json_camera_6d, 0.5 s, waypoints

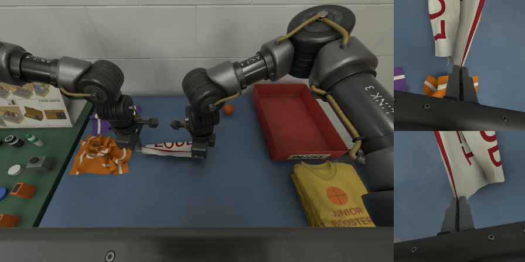R 12 80 586, 0 58 81, 12 -81 58, 3. L -217 59 602, 0 58 81, -12 81 -58, 2. Base. Head 0 54. Camera 1428, 0 -58 -81
{"right": {"position": [0.012, 0.080, 0.586], "rotation": [-0.993, -0.100, 0.066, 0.120, -0.808, 0.576], "gripper": 0.003}, "left": {"position": [-0.217, 0.059, 0.602], "rotation": [0.993, 0.095, -0.068, -0.117, 0.808, -0.577], "gripper": 0.002}, "base": [0.000, 0.000, 0.000], "head": [-0.001, 0.949]}

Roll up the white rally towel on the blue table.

{"right": {"position": [0.020, 0.026, 0.522], "rotation": [-0.998, -0.050, 0.037, 0.062, -0.813, 0.580], "gripper": 0.005}, "left": {"position": [-0.211, 0.015, 0.529], "rotation": [0.998, 0.048, -0.038, -0.061, 0.809, -0.584], "gripper": 0.001}, "base": [0.000, 0.000, 0.000], "head": [-0.002, 0.949]}
